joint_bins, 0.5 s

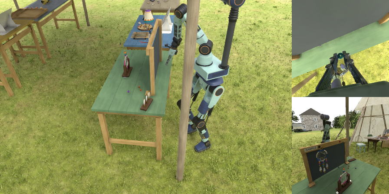R joints 41 35 -32 135 97 27 57, 216 -373 175, 27 -20 -94, -60 -80 0, 21. Torso joints 418. Base. Camera 1078 1509 1360, -24 -75 -62, -94 34 -5

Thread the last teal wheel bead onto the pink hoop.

128 128 128 128 128 128 128 28 128 114 153 114
